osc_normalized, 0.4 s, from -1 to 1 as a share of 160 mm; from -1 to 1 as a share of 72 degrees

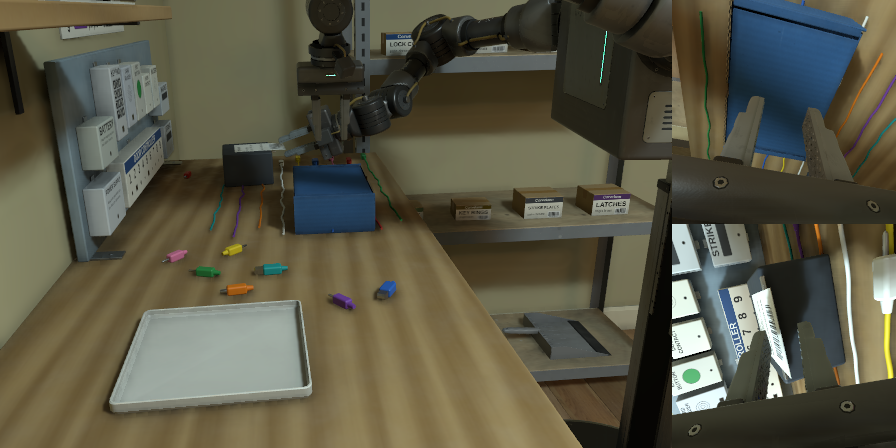R 681 -332 76, 94 -5 -33, -34 -8 -94, 25. L 558 -12 167, 1 -14 -99, 99 12 0, 34. Base. Camera 489 1053 371, 6 -94 -33, -100 -5 -2

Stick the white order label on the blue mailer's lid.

[0.063, 0.013, 0.012, 0.000, 0.000, 0.000, 0.79, 0.000, 0.000, 0.000, 0.000, 0.000, 0.000, 0.37, 0.000, 0.000, 0.000]
